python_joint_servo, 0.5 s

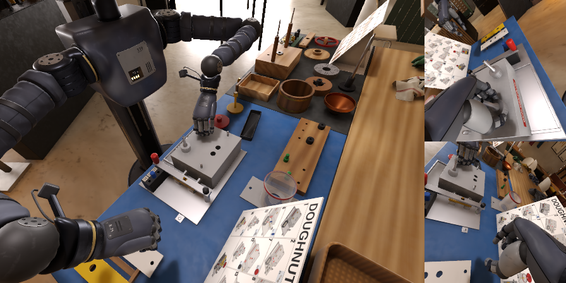R joints 85 67 -79 80 118 -77 -59, 544 -370 167, 0 0 -100, 34 94 0, 18, tips 15 24 124, 15 70 125, 6 44 74, -10 40 66, -21 38 59. L joints 83 41 -91 128 70 -54 21, 388 14 100, 0 1 -100, -34 94 0, 24, tips 19 -28 124, 20 -69 125, 3 -64 124, -13 -64 122, -28 -65 110. Torso joints 621. Base. Camera 762 -371 625, -43 50 -75, 80 60 -5
right.servo_j([1.488, 1.170, -1.376, 1.396, 2.065, -1.336, -1.035])
right.gripper.move(0.018)
right.move_thumb(0.015, 0.024, 0.124)
right.move_index(0.015, 0.070, 0.125)
right.move_middle(0.006, 0.044, 0.074)
right.move_ring(-0.010, 0.040, 0.066)
right.move_little(-0.021, 0.038, 0.059)
left.servo_j([1.446, 0.708, -1.587, 2.229, 1.214, -0.945, 0.371])
left.gripper.move(0.024)
left.move_thumb(0.019, -0.028, 0.124)
left.move_index(0.020, -0.069, 0.125)
left.move_middle(0.003, -0.064, 0.124)
left.move_ring(-0.013, -0.064, 0.122)
left.move_little(-0.028, -0.065, 0.110)
torso.move(0.621)
base.move(0.000, 0.000, 0.000)

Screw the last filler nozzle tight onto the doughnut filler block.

right.servo_j([1.488, 1.174, -1.375, 1.399, 2.066, -1.337, -1.037])
right.gripper.move(0.019)
right.move_thumb(0.015, 0.023, 0.124)
right.move_ring(-0.010, 0.040, 0.065)
right.move_little(-0.021, 0.039, 0.059)
left.servo_j([1.462, 0.687, -1.586, 2.108, 1.573, -0.906, -0.200])
left.gripper.move(0.006)
left.move_thumb(0.013, -0.055, 0.114)
left.move_index(0.020, -0.054, 0.121)
left.move_middle(0.004, -0.059, 0.122)
left.move_little(-0.027, -0.065, 0.110)
